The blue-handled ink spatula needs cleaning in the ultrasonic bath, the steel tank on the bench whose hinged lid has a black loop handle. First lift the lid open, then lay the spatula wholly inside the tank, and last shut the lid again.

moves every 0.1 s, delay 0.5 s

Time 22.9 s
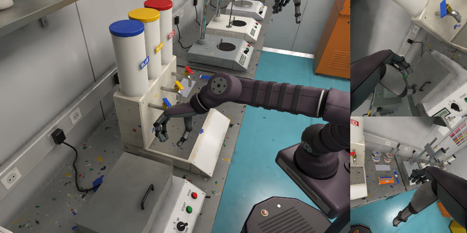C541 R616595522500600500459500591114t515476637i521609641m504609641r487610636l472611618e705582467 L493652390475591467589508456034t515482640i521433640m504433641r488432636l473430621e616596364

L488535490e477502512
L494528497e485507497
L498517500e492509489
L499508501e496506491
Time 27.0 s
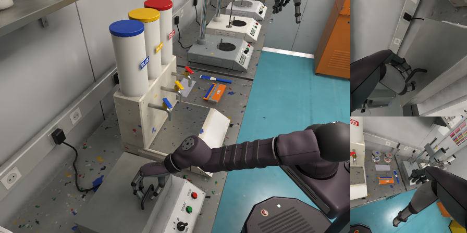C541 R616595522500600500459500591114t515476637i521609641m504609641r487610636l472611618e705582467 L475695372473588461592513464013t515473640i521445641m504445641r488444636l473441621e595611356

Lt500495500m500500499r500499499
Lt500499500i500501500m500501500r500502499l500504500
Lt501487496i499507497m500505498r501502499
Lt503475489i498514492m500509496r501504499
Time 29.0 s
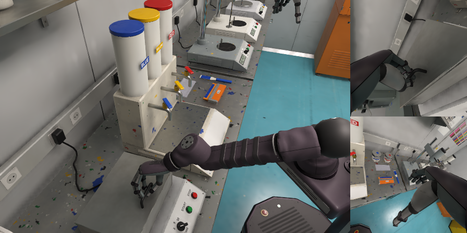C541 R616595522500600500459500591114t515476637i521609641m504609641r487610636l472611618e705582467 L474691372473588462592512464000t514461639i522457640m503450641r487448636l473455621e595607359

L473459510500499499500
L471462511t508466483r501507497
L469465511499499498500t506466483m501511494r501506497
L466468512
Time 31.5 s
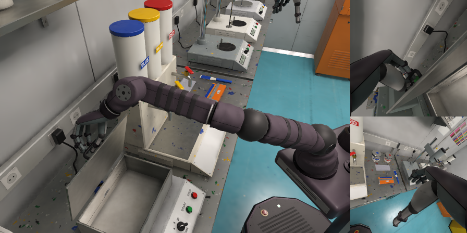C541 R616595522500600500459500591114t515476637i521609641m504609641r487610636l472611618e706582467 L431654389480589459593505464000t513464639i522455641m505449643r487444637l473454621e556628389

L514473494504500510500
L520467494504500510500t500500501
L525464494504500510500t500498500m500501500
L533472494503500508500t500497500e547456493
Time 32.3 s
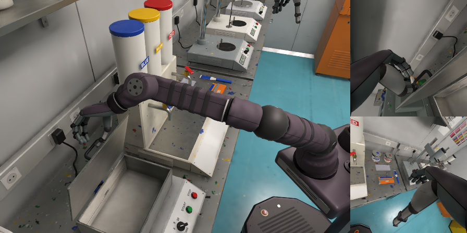C541 R616595522500600500459500591114t515476637i521609641m504609641r487610636l472611618e705582467 L436641387466587464591522465023t515478640i521440641m504440641r487440636l473437621e570614379

L529501495501500502500e531480509
L530502495501500502500e530487499
L533501494502499502500e533492486
L532500495501499503500
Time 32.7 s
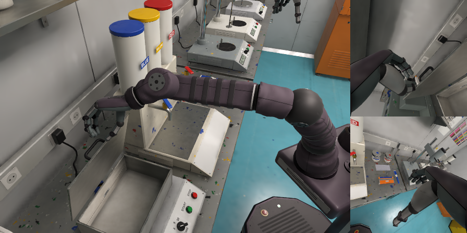C541 R616595522500600500459500591114t515476637i521609641m504609641r487610636l472611618e706582467 L448635386459585467589530465020t515476639i521440641m504441641r487440636l473437621e587598380

L523497496
L512498499
hold
hold
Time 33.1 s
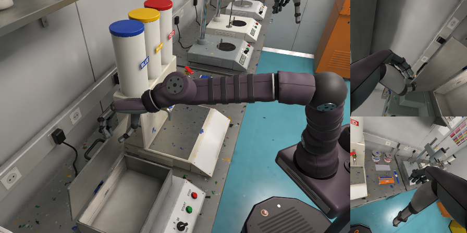C541 R616595522500600500459500591114t515476637i521609641m504609641r487610636l472611618e705583467 L458636384456584468588533466020t515476639i521440641m504441641r487440636l473437621e598592381

hold
Le500499502
L502498500e500495512
L502498500e500491521
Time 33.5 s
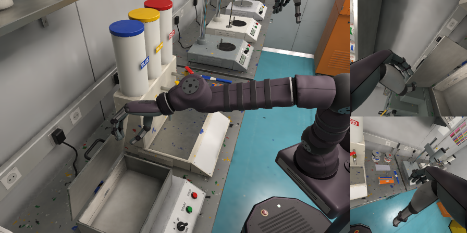C541 R616595522500600500459500591114t515476637i521609641m504609641r487610636l472611618e705582467 L464635383454583468587536467020t515476639i521440641m504441641r487440636l473437621e604592378

Le500490526
Le499491524
Le498493522
Le498494519
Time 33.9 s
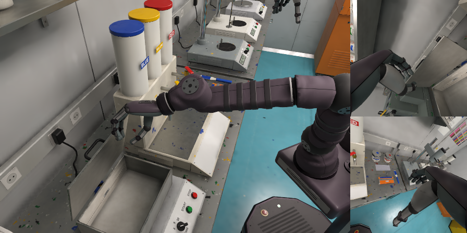C541 R616595522500600500459500591114t515476637i521609641m504609641r487610636l472611618e705582467 L464636383454583468587535467020t515476639i521440641m504441641r487440636l473437621e604591379

Le498496517
Le498497515
Le497497513
Le497498512
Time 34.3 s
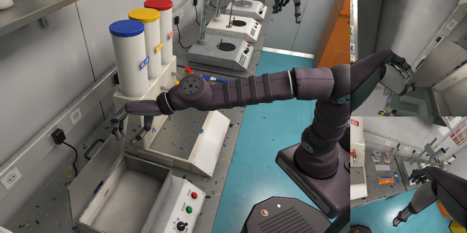C541 R616595522500600500459500591114t515476637i521609641m504609641r487610636l472611618e705582467 L464635383454583468587535466020t515476639i521440641m504441641r487440636l473437621e604588387

Le497498511
hold
Le497499509
hold
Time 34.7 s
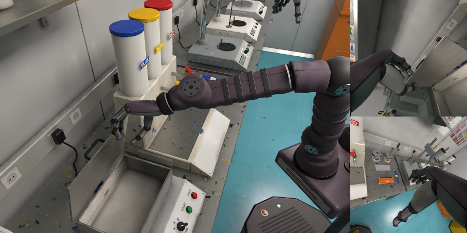C541 R616595522500600500459500591114t515476637i521609641m504609641r487610636l472611618e705582467 L464635383454583468587535466020t515476639i521440641m504441641r487440636l473437621e604587392

L502499499e497499510
Le497499509
hold
Le497499507
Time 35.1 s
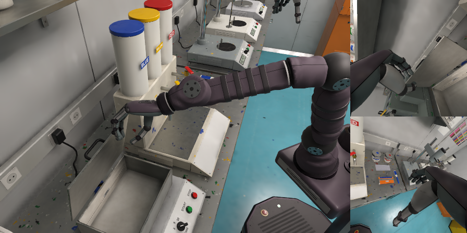C541 R616595522500600500459500591114t515476637i521609641m504609641r487610636l472611618e705582467 L464635383454583468587535467020t515476639i521440641m504441641r487440636l473437621e604586395

hold
Le497500507
hold
Le497500507
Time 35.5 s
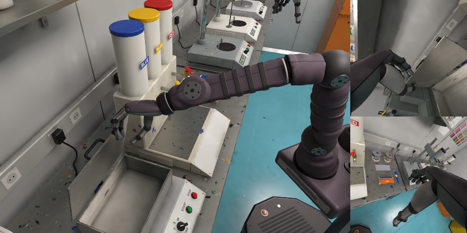C541 R616595522500600500459500591114t515476637i521609641m504609641r487610636l472611618e705582467 L464635383454583468587535467020t515476639i521440641m504441641r487440636l473437621e603586398

hold
Le496500507
hold
hold
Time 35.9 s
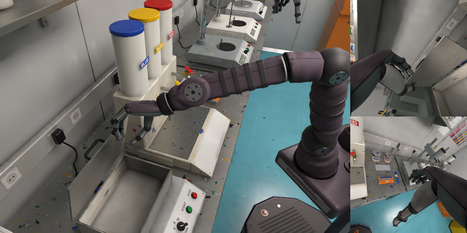C541 R616595522500600500459500591114t515476637i521609641m504609641r487610636l472611618e705582467 L464635383454583468587535466020t515476639i521440641m504441641r487440636l473437621e603586400

Le497500505
hold
L503499500501500500500t500505500i500495500m500495500r501495500l500495500e497500508
L510501507t500510500i500490500m500490500r501490500l500490500
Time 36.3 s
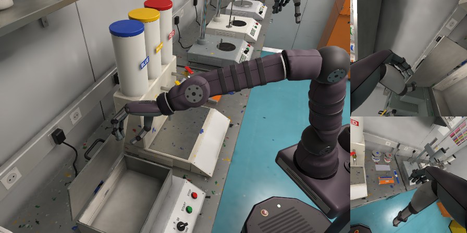C541 R616595522500600500459500591114t515476637i521609641m504609641r487610636l472611618e705582467 L464635383454583468587535466020t515476639i521440641m504441641r487440636l473437621e602585402

L520503515
L534507526502499499500r500495500
L545509534503499499500
L551510539503499499500
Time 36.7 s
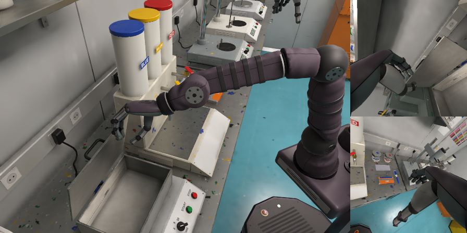C541 R616595522500600500459500591114t515476637i521609641m504609641r487610636l472611618e705582467 L464635383454583468587535467021t515476639i521440641m504440641r487440636l473437621e602585404

L552511542503499499500
L551512544503499499500
L549513545503499498500
L548512547503501498500
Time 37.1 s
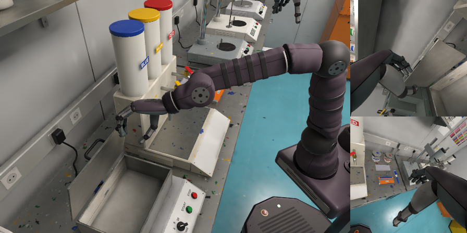C541 R616595522500600500459500591114t515476637i521609641m504609641r487610636l472611618e705582467 L471637389455584470588536467040t515485639i521431641m504431641r488430636l473428621e610583411

L546512547503504497500
L545512548504510495500
L543512548505515494500
L541512549505519493500
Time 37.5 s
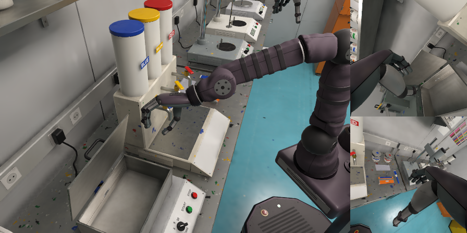C541 R616595522500600500459500591114t515476637i521609641m504609641r487610636l472611618e705582467 L489642404455585472588536470040t515486639i521430641m504431641r488430636l473428621e626581424

L539512551505520493500
L538512553504520493500
L536513554504520493500
L534513554504520493500
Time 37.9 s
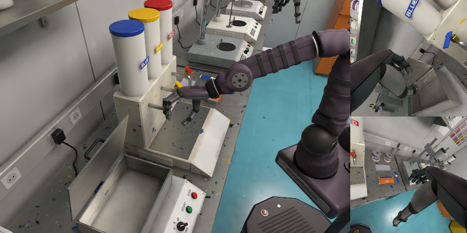C541 R616595523500600500459500591114t515476637i521609641m504609641r487610636l472611618e705582467 L505646420457588478587534465040t515486639i521430641m504431641r488430636l473428621e640581424

L533513555505520493500
L531513556505519494500
L530513557504519494500
L528513558504519495500
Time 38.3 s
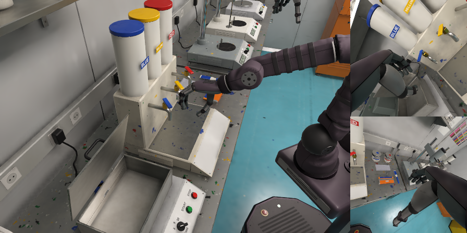C541 R616595522500600500459500591114t515476637i521609641m504609641r487610636l472611618e705582467 L518651439461592492579530447040t515486639i521430641m504431641r488430636l473428621e646581409

L526513559504519495500
L525513560504519495500
L524513560504519495500
L524514560504520495500
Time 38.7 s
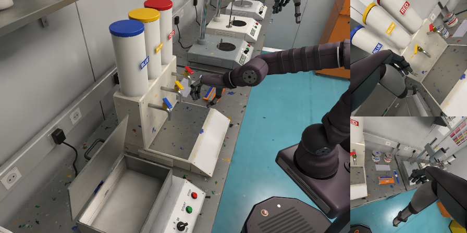C541 R616595522500600500459500591114t515476637i521609641m504609641r487610636l472611618e705582467 L530656458468594505567527431040t515486639i521430641m504431641r488430636l473428621e642582398

L523515560504520496500
L523516560505521496500
L522517560505521497500
L522519560505521497500
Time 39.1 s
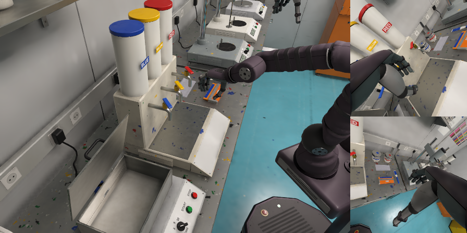C541 R616595522500600500459500591114t515476637i521609641m504609641r487610636l472611618e705582467 L540661479476596515552526419040t515486639i521430641m504431641r488430636l473428621e629582395

L522520560504520497500
L522520561504519497500
L523519561504517497500
L522519561503512498500e470513549
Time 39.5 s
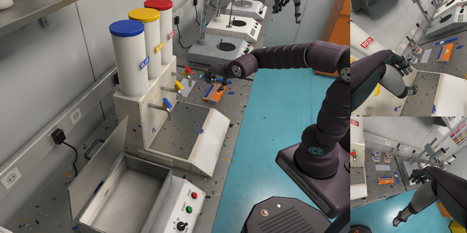C541 R616595522500600500459500591114t515476637i521609641m504609641r487610636l472611618e705582467 L548666500486596524532528409040t515486639i521430641m504431641r488430636l473428621e611584397

L522520560e475515547
L522521560501503499500e480515548
L522522560e487516552
L522523560501501500500e493517554
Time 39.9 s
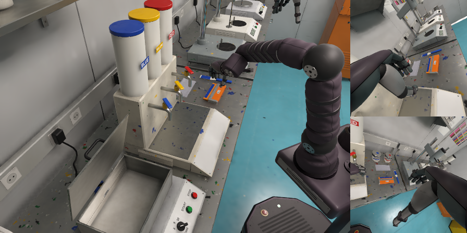C541 R616595522500600500459500591114t515476637i521609641m504609641r487610636l472611618e705582467 L556674521496595530511531406040t515486639i521430641m504431641r488430636l473428621e596587413

L521524559
L520525559501501501500
L520525559
L519526559501502501500
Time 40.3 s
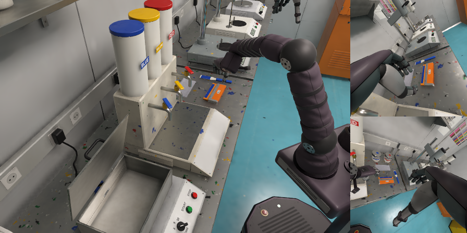C541 R616595522500600500459500591114t515476637i521609641m504609641r487610636l472611618e705582467 L563682542501595532504532405040t515486639i521430641m504431641r488430636l473428621e590592430

L519527559
L518528558501502501500
L518529558
R502499499 L517529558501502501500
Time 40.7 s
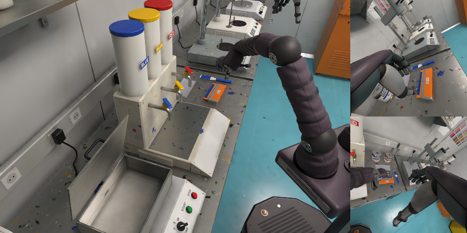C541 R616595522500600500459500591114t515476637i521609641m504609641r487610636l472611618e705582467 L570691563501595532502532405040t515486639i521430641m504431641r488430636l473428621e590599450

L517529558501502501500
L516529557
L517529557
L515526552
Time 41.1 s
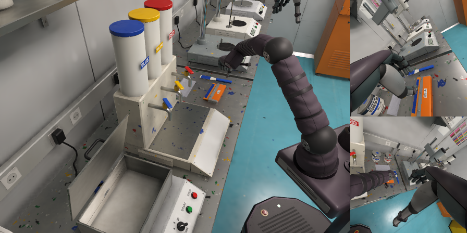C541 R616595522500600500459500591114t515476637i521609641m504609641r487610636l472611618e705582467 L577701583501595532500532405040t515486639i521430641m504431641r488430636l473428621e594611469

L513523546
L510517536
L507513526
L504507515
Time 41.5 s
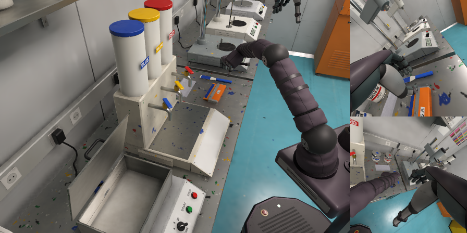C541 R616595522500600500459500591114t515476637i521609641m504609641r487610636l472611618e706582467 L583711603501595532497532405040t515486639i521430641m504431641r488430636l473428621e602627486

hold
L500499501501500500500
hold
L500498499
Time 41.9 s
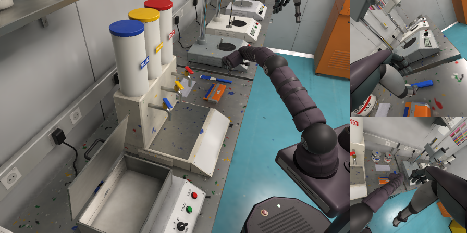C541 R616595523500600500459500591114t515476637i521609641m504609641r487610636l472611618e706582467 L588720619501595532497532405040t515486639i521430641m504431641r488430636l473428621e610646496

hold
hold
hold
L500499498
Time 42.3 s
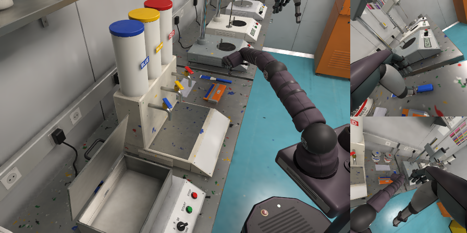C541 R616595522500600500459500591114t515476637i521609641m504609641r487610636l472611618e706582467 L589721622501595532497532405040t515486639i521430641m504431641r488430636l473428621e611649497

hold
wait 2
L499511502
L498524506501501500500
L498539508
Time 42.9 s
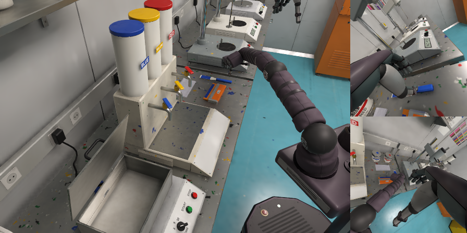C541 R616595522500600500459500591114t515476637i521609641m504609641r487610636l472611618e706582467 L589721622501595533497533406040t515486639i521430641m504431641r488430636l473428621e611649497

L497543508502501501500
L499539505
L499532501
L500521499
L500514498
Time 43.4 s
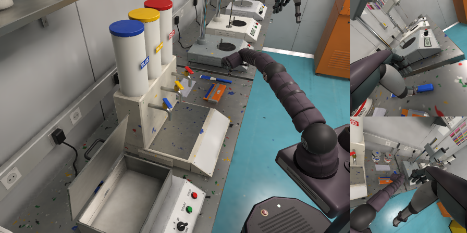C541 R616595522500600500459500591114t515476637i521609641m504609641r487610636l472611618e706582467 L588726623502594533497533406040t515486639i521430641m504431641r488430636l473428621e610657498

Le504518500
L502505498t499501500
hold
hold
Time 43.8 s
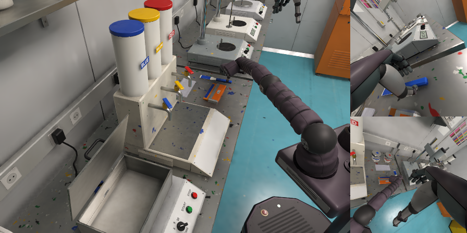C541 R616595523500600500459500591114t515476637i521609641m504609641r487610636l472611618e706582467 L588739625501594534496534406040t515486639i521430641m504431641r488430636l473428621e612672499

Lt499502501
Lt499497501i500505500m500505500r500505500l500505500
L501503499t499496501
L501501499i500506500m500505500r500505500l500505500
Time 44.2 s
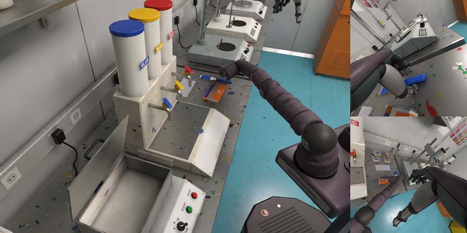C541 R617595522500600500459500591114t515476637i521609641m504609641r487610636l472611618e705582467 L587741625501594534496534406039t516484639i521430641m504431641r488430636l473428621e612675499

Lt500497500i500506500m500505500r500505500l500505500
Lt500497500i500506500m500505500r500505500l500505500
L502501499t500497500i500506500m500505500r500505500l500505500
Lt500497501i500506500m500502500r500505500l500505500
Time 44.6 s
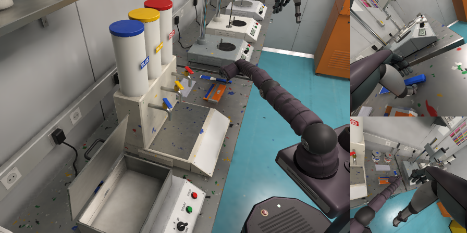C541 R616595522500600500459500591114t515476637i521609641m504609641r487610636l472611618e705582467 L587741625501594534496534406032t515481639i521434641m504434641r488434636l473431621e613675499

Lt500502500i500506499m500500499r500505500l500505500
L501502498t500499500i500501500m500501500r500507500l500506500
Lt500493498i499503498m500503499
hold
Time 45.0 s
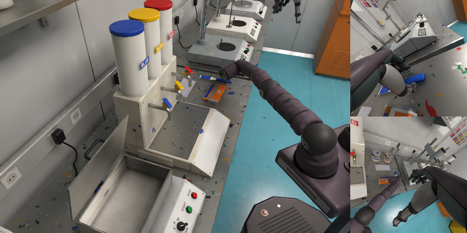C541 R616595523500600500459500591114t515476637i521609641m504609641r487610636l472611618e705582467 L587741625501594534496534406022t515478639i521441641m504439641r488440636l473437621e613675499

Ll500501500
Lt501493499
hold
hold
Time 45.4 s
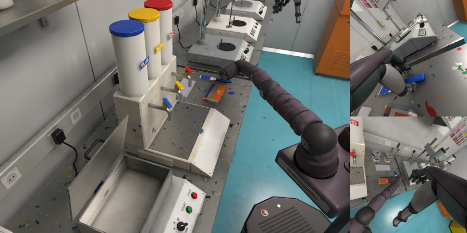C541 R616595522500600500459500591114t515476637i521609641m504609641r487610636l472611618e705582467 L587741626501594535496535406020t515477639i521444640m504441641r488446636l473445621e613676499

hold
L501500497
hold
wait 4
L502498498
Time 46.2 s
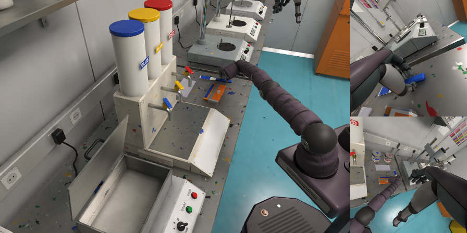C541 R616595522500600500459500591114t515476637i521609641m504609641r487610636l472611618e705582467 L587741626501594535496535406019t515476639i521445640m504441640r488447637l473445621e613675499

L502494497
L501489498
L501484498t499494499i500503500m500504499r500502499l500501500
L501479498t499495499i500504499
L501475498t499495499i500506499m500502500r500501500l500502500
L501473498t501492499i500507498m500502500r500501500
